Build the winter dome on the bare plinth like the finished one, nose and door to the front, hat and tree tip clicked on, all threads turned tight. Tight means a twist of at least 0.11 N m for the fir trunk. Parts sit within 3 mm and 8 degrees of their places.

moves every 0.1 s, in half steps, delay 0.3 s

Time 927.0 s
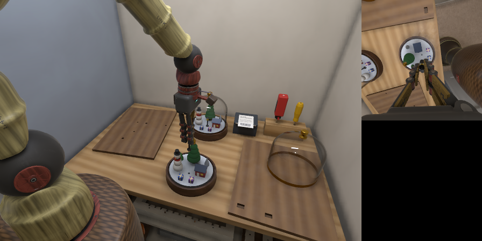C533 R504609392500600500451500413013e446469342

hold
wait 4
R496514495502500499500
R495532494504500498500
R496558495
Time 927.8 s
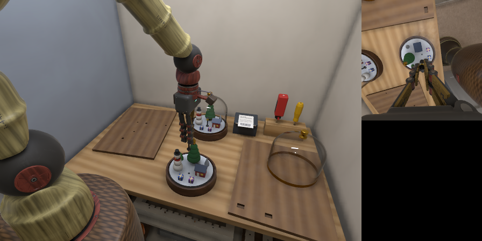C533 R503609392500600500451500413013e446469341

R497574497501500497500
R497584497
R497580497
R497562497
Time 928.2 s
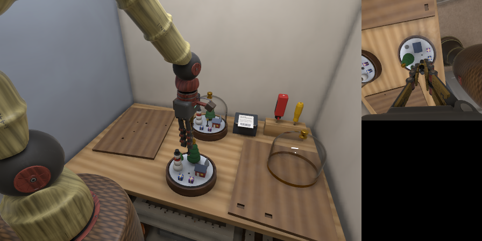C533 R503618391500600501451501413013e451473346

R497542497
R497518497502500499500
hold
hold
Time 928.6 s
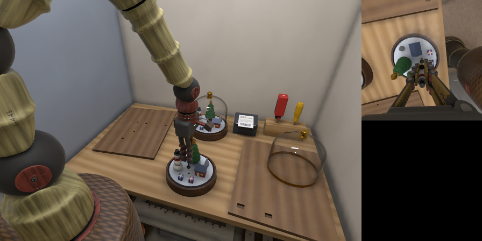C533 R503633391501600501451501413013e457479351

hold
R500498500
hold
hold
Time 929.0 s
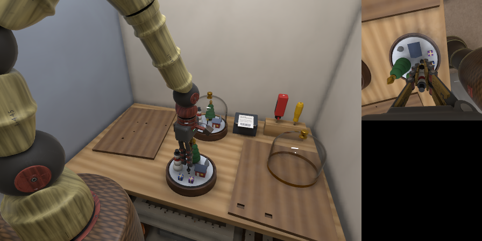C533 R503636391501600502451502413013e458480352

hold
hold
R497502499
R499508498
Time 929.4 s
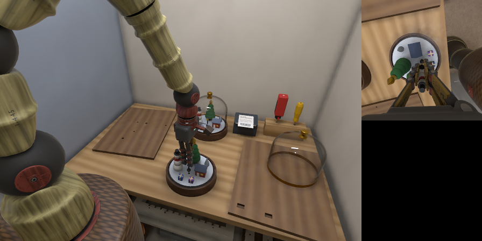C533 R503636391501600501451502413013e459480352

R500512500
R500512500
R497512499
R497510497
R497506497
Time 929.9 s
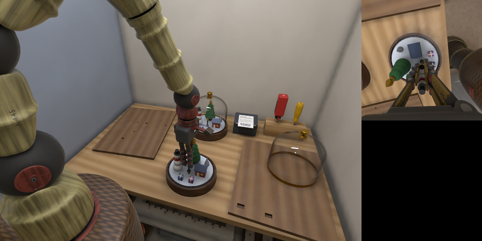C533 R503638391501600501451502413013e460481353

hold
hold
hold
R497496499500500500510
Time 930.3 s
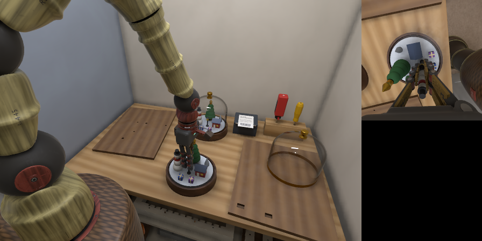C533 R503641391501600501451502413013e461483355

hold
hold
hold
hold
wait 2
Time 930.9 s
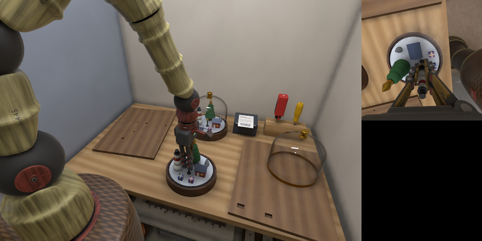C533 R503641392501600501451502413021e461483355

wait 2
R499480498
R504460498
R520438500
R536428501500502500516
